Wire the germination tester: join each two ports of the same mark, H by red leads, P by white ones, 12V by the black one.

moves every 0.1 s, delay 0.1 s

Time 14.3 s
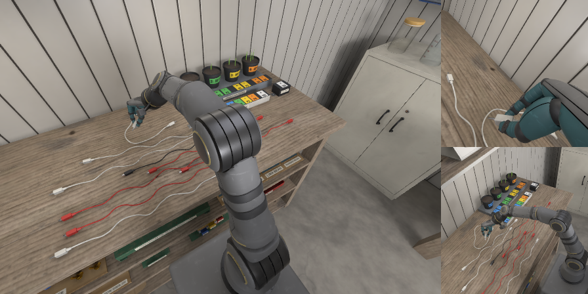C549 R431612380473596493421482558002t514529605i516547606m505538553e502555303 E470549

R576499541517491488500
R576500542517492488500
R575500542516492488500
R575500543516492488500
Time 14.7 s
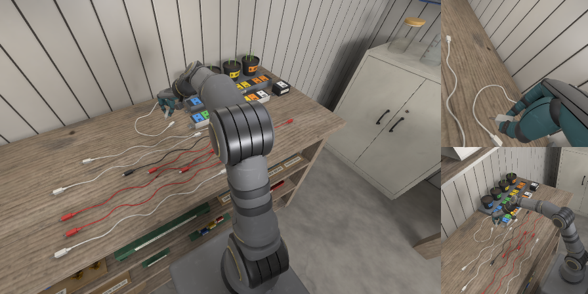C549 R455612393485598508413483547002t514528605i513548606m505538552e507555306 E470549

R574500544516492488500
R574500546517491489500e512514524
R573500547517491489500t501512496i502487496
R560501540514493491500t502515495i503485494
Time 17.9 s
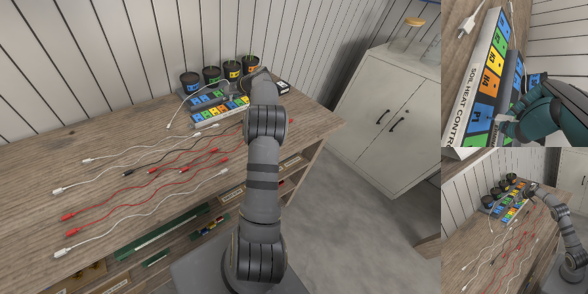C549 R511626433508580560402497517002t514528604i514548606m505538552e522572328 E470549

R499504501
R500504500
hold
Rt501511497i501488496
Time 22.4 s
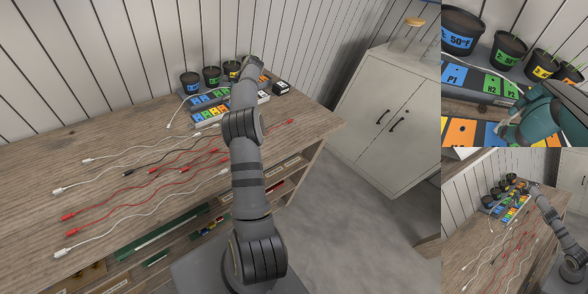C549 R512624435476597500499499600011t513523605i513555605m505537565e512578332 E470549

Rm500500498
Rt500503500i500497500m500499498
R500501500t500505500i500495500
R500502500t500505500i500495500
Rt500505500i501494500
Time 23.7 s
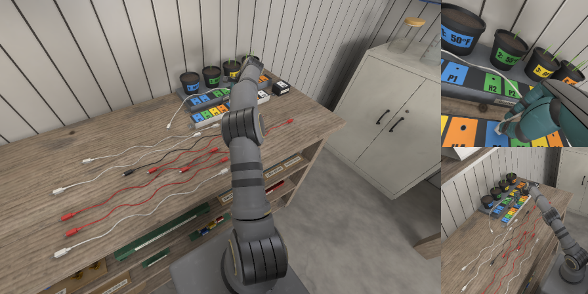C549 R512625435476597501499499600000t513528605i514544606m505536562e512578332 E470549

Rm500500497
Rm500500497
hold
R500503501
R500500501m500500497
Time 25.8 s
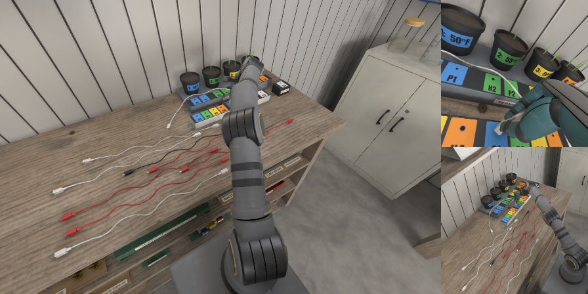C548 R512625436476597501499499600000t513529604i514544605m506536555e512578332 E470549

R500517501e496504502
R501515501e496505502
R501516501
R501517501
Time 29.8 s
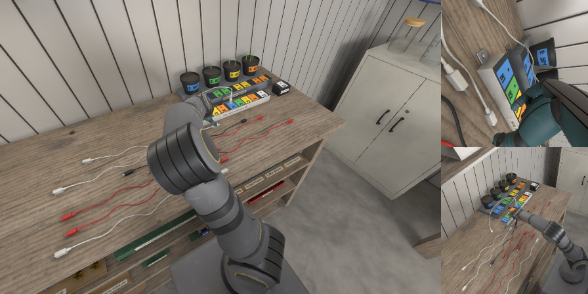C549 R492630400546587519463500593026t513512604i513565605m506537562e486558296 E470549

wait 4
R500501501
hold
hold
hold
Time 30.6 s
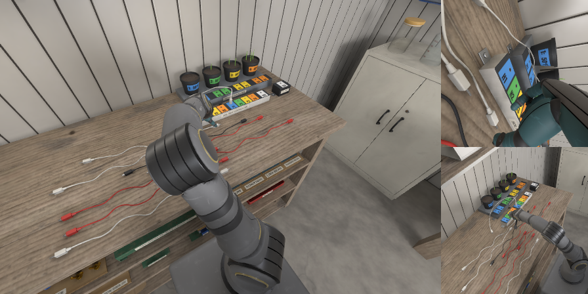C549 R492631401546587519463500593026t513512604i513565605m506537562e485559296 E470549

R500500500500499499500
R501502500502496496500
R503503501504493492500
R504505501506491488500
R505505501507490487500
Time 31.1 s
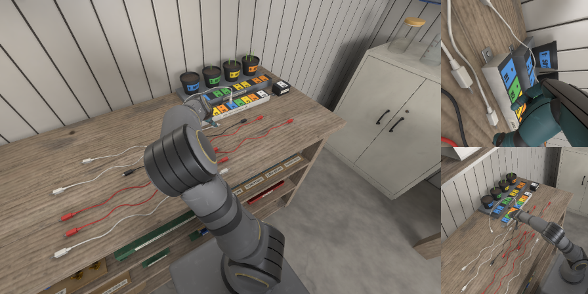C549 R492631401550584523459500591026t513512604i513565605m506537562e485559295 E470549

R505506501507489486500
R506506501507489486500
R505506501507489487500
R504507501505493491500
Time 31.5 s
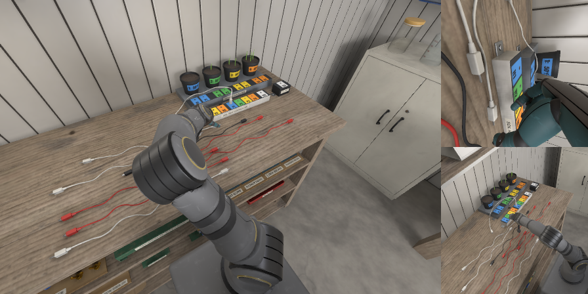C549 R494633401558573535449500586026t513512604i513565605m506537562e480561294 E470549

R503508501
R502508501
R501508500
R500508500
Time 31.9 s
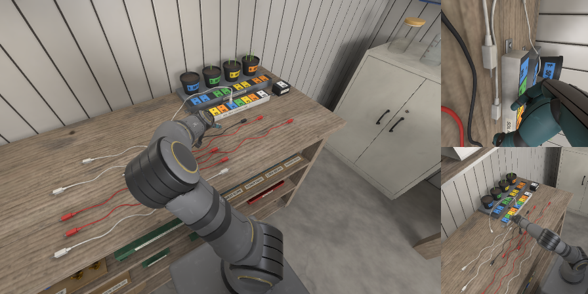C549 R495635402561568540445500583026t513512604i513565605m506537562e477563293 E470549

R500508500
R500508501
R501508501
R501508500
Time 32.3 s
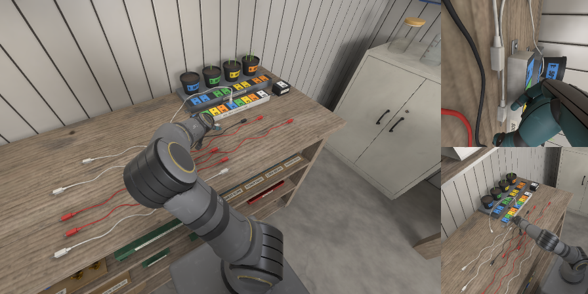C549 R495637402561568540445500583026t513512604i513565605m506537562e476565294 E470549

R501507500
R500507500
R500507501
hold
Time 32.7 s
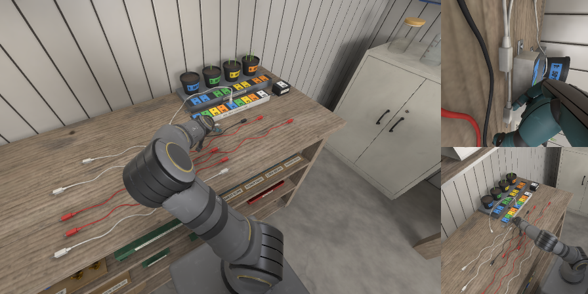C549 R495640402561568540445500583026t513512604i513565605m506537562e475566295 E470549

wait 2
Rt500501500i500499500
Rt500505500i500495500
hold
Rt500505500i500495500
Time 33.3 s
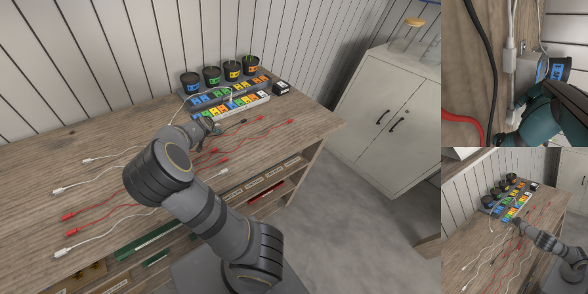C549 R495641402561568540445500583025t512513605i513565605m506537562e475566295 E470549

Rt500504500i500494500
Rt500504500i500494500
Rt500504500i500494500
Rt501505500i501493500
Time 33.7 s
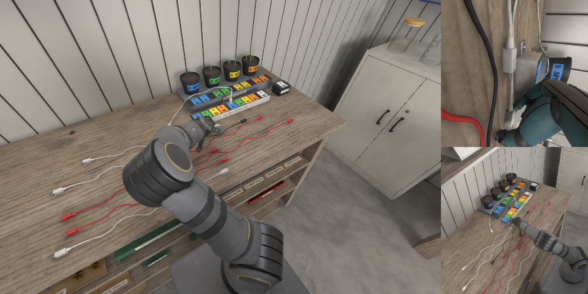C549 R495641402561568540445500583017t512518605i512559606m506537562e475567295 E470549

Rt501505500i501493500
Rt501505500i501493500
Rt500505500i501492500
Rt500505500i501492499
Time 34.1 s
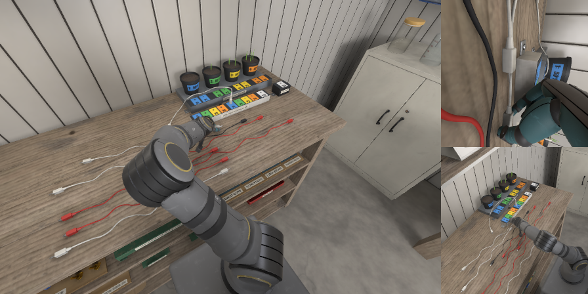C549 R495641402561568540445500583009t513523605i513553606m506537562e475566295 E470549

Rt500505500i501491499
Rt500505500i501491499
Rt501506498i502491497
Rt502513495i503484493m500500498
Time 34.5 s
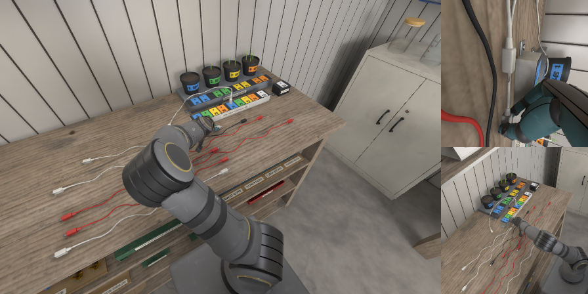C549 R495640402561568540445500583004t512527605i513549607m506537562e475566295 E470549

Rt503522491i504480490m500500497
R501497500t503523490
R501490500t503523491i504479490m500500497
R504478501499501504500t503521492i504479491m500500497
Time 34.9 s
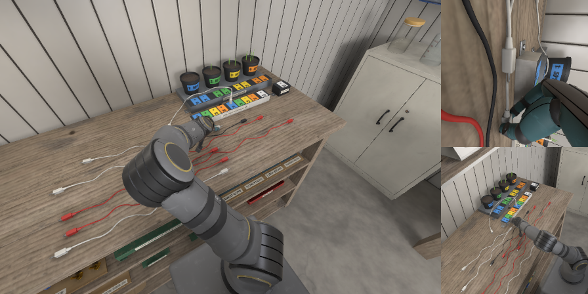C549 R495640402561568540445500583001t512528604i514546606m506537560e475566295 E470549

R508465502498504510500t503514496i503484494
R517456504496507518500t502510497i502489496m500500497
R527452506494509523500t502511497
R535451509494510527500m500500498
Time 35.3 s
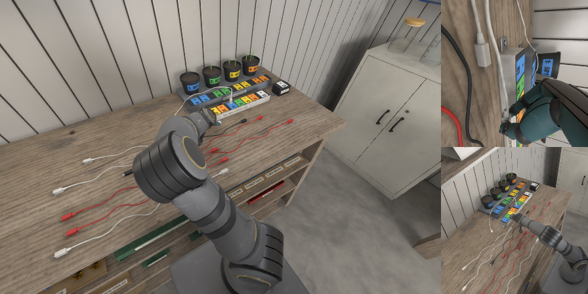C549 R497632402556574537447497585002t512527604i516546606m506537557e483560294 E470549

R539450512494511528500t503512497m500500498
R540454515494511529500
R540462517494511528500
R538474520494511529500m500501498
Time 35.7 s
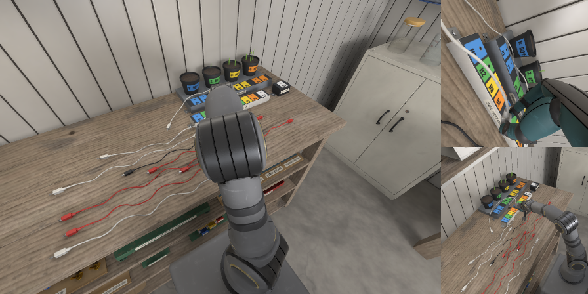C549 R507618405536590526460490591002t512527605i514547606m506537554e504551296 E470549

R536484523495510529500
R533492528495510529500
R529496531495511529500t503512496
R524499535494511529500
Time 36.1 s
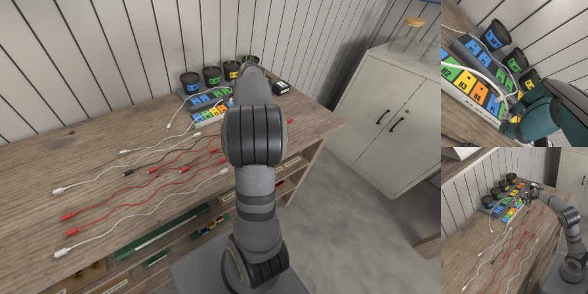C549 R518612411509598517475485596003t513527605i514547606m506538552e512553303 E470549

R519500537494511529500
R514501538494511529500t503514495i501486495
R508501539494511529500t503516495i502484494
R504502539494511529500t503518494i503482493
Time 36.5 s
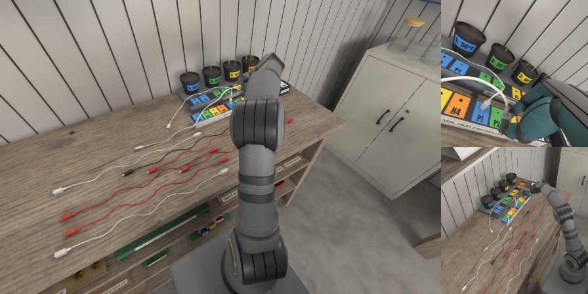C549 R523611421480597512491486599002t513527605i513547606m506538552e516560316 E470549

R500502539494511529500t503520493i504480492
R497505535494511529500t503522491i504478490
R496509530495511528500
R496517521496509523500
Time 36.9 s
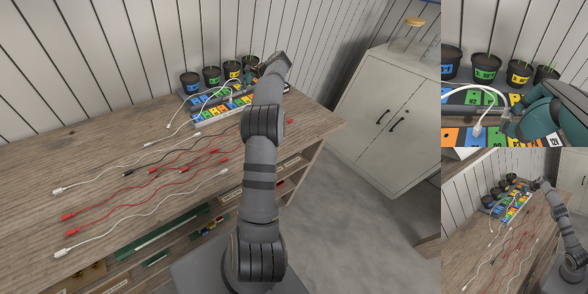C549 R523612433452587509506493600002t513528605i513547606m506538552e522573328 E470549

R498524514497507517500
R498525508498504511500t503520492
R499522504t503514495i503484494
R500514501500501502500t502510497i502489496
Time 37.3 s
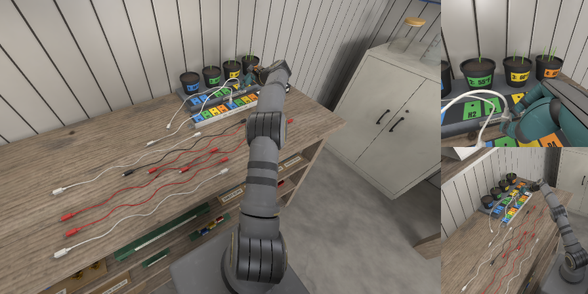C549 R522618439435575511516499599002t513528604i513547606m506538552e526581333 E470549

R500508500t502511497
hold
hold
hold
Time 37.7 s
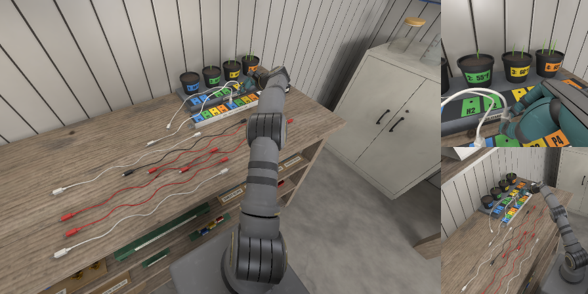C549 R522621439434574511516500599003t513527605i514547606m506538552e527582334 E470549

R499510501
R500518502
R500520502500500501500
R500516501
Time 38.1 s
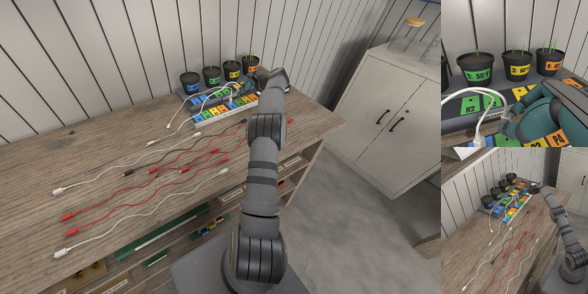C549 R522624440434574511516500599003t513527605i514547606m506538552e527583334 E470549

R500511500
R500509500
R500507500
Rt502514495i502487495
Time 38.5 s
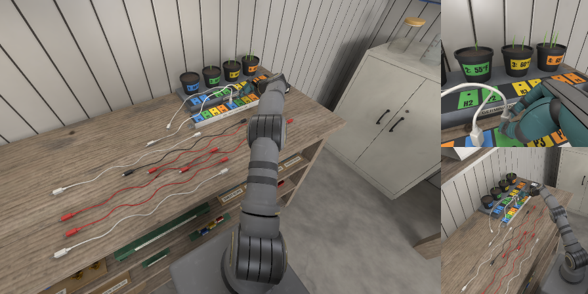C549 R522628440433573512516500599002t514527605i514547606m506538552e527584335 E470549

Rt502516494i502485494
Rt502517494i503483493
Rt502519493i504480492
Rt502520492i504478490
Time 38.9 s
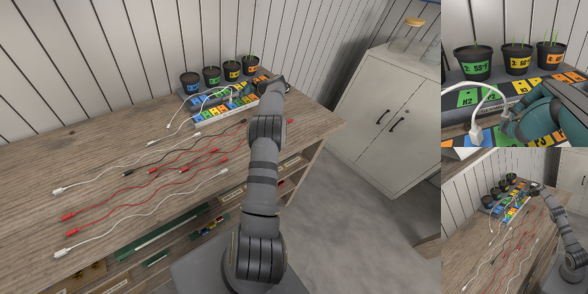C549 R522629440433573512517500599002t515528604i513547606m506538552e527584335 E470549

Rt502525489i505474487m500500501
R500504499t504534481i508465478
R500507498t504535480i508464477
R499509498i508464476e496500501
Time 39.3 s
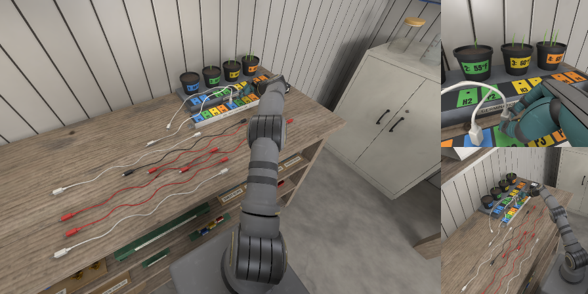C549 R522629440433573512517500599001t515529604i514547606m506538553e527584335 E470549

R499511498
R499511498
R499513498
R499514498
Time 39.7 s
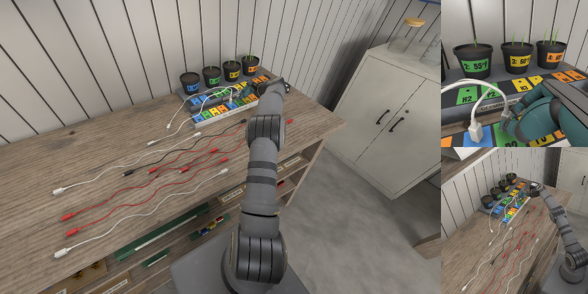C549 R522630440433573512517499599000t515530604i514547606m506538553e526584335 E470549

R499514498
hold
R498509499t501533481i508462475m500500499
R498504500
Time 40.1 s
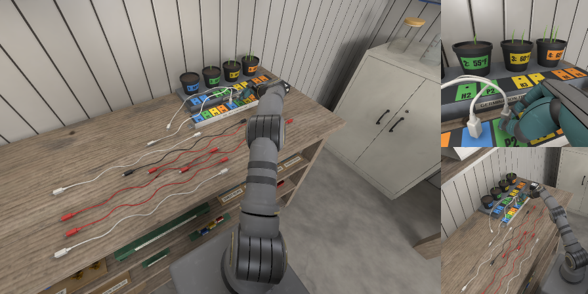C548 R522632440433573512517499599000t517530604i514548606m506538553e526584335 E470549

R498501501
R498500501
hold
hold
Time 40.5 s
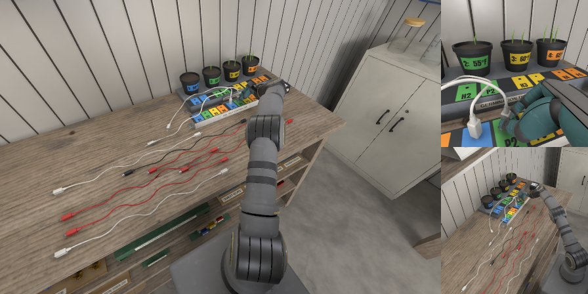C549 R522632440433573512517499599000t516530604i514547606m506538552e526584335 E470549

hold
R499500500t502526488i506470484
R499499500500500500500t501510497i502489496
Rt500499500i500501500
Rt500499500i500501500
R500498500t500499500i500502500
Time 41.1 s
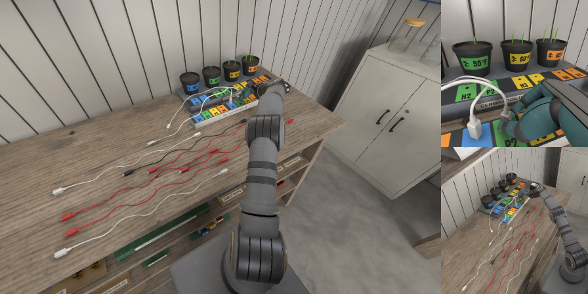C549 R522632440433573512517499599003t516528604i514549607m506538552e526584335 E470549

R501497500t500498499i500502499
R505492499t499495499i499506499m500500501
R507487498t498490500i499510499m500500502
R506483498t498493500i499507499m500499506
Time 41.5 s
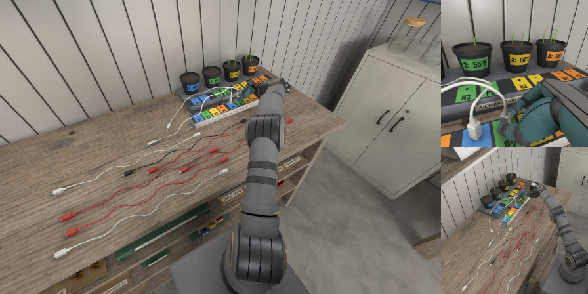C549 R523630439433573512517499599008t515525604i513553606m506538553e527584335 E470549

R502479497t498498501m500497506
R494472491500500498500m500499506
R484465484501498496500i500499500m500500502
R473465475502495490500m500500502
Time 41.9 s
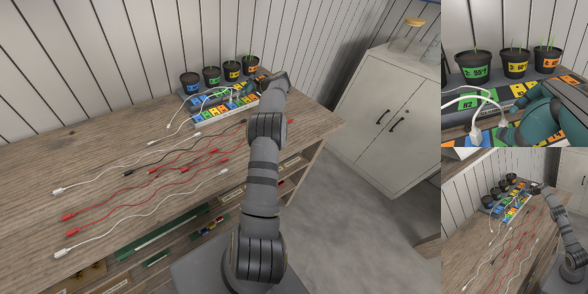C549 R523624438434574512517499599014t513520605i513558605m506536559e526581333 E470549

R466470468504492483500m500500502
R461479464505489477500
R459487461505487474500
R458493460505485472500m499501501
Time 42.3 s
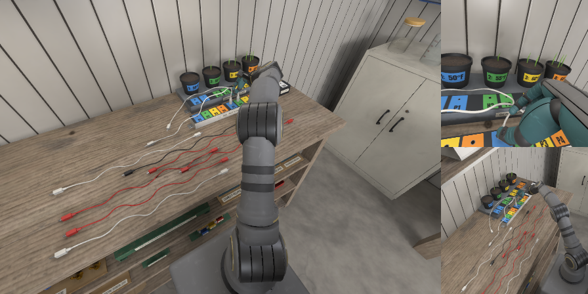C549 R513615429447584510508493599013t513521605i513557605m506536561e519568325 E470549

R458497460505485471500
R457498460506485471500
R457499461506485471500
R457499461506485472500
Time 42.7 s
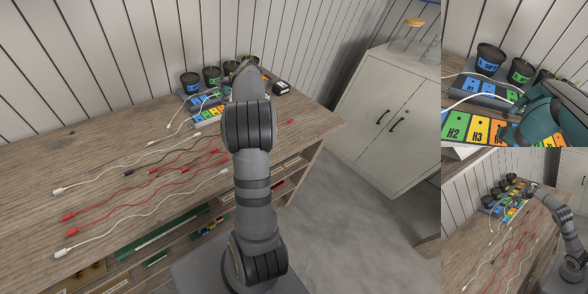C549 R500614416474596509489487599014t513521605i513557605m505537562e511558312 E470549

R457500461506485472500
R457503460506485471500
R457508460506485471500
R458518461506486471500
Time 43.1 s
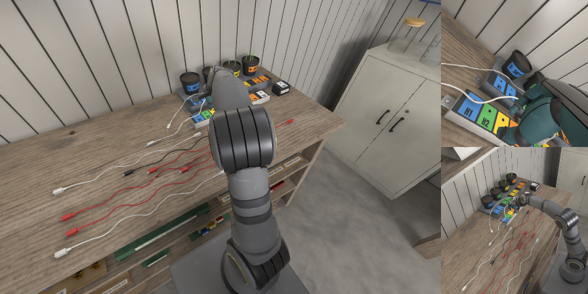C549 R488615404502599514470488595014t513521605i513557605m505537562e506552300 E470549

R460528463506486471500e475500476
R465535468506486472500
R471537474505486474500
R480530482504489480500
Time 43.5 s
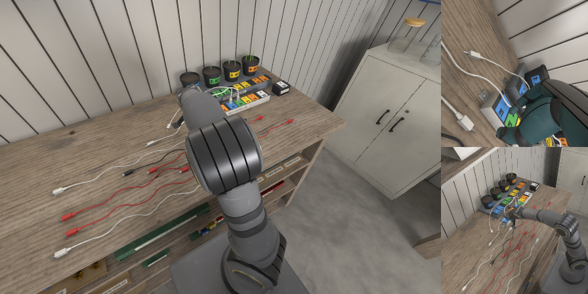C549 R477623393530593522453494588014t513521605i513557605m505537562e500551292 E470549

R488521489503493486500
R494512495
hold
R500502500500499499500
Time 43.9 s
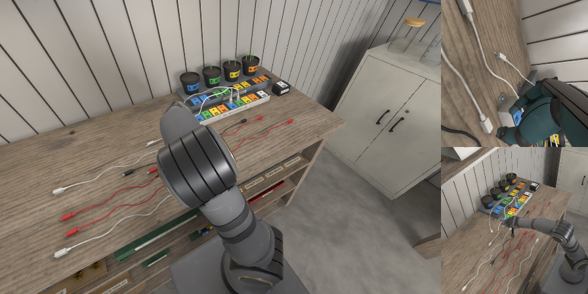C549 R473630390542587527446499584014t513521605i513557605m505537562e492554289 E470549

hold
hold
hold
R502508502504500493500
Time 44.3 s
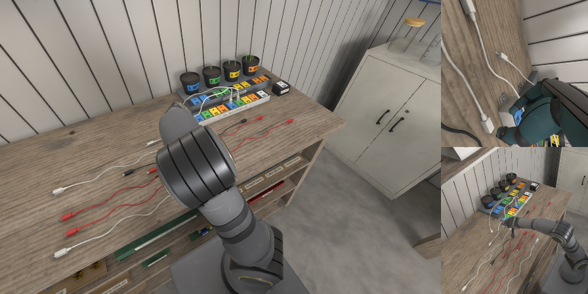C549 R473630390542587528446500584014t513521605i513557605m505537562e491554289 E470549

R504515503509501486500
R505521504512501480500
R505521504514501479500
R504520503511501484500
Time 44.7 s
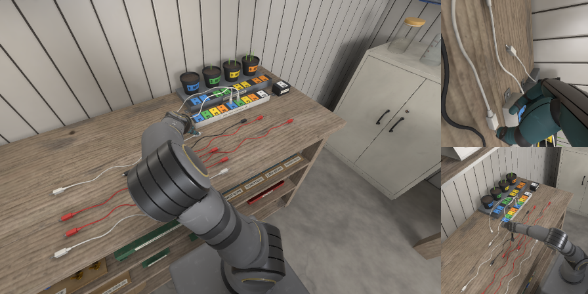C549 R474634391554577534446501584014t513521605i513557605m505537562e482558287 E470549

R502517502
R501514502
R501510501
hold
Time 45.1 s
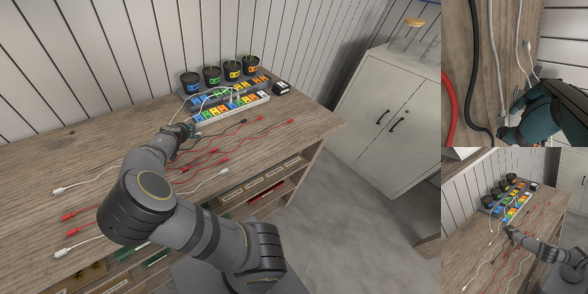C549 R475640391562568539447500585014t513521605i513557605m505537562e469569283 E470549

hold
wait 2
Rt500506500i500496500
hold
Ri500496500
